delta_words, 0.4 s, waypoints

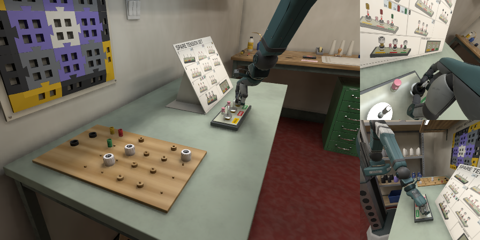R 246 341 903, -13 99 0, 0 0 100, 17, tips 17 24 106, 17 69 107, 7 44 73. Base. Camera 375, 0 42 91, 100 0 0

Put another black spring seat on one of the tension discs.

R left 7 up 47 near 6 ccw 1 open 1t500500501i500501500m500500501 B500500500
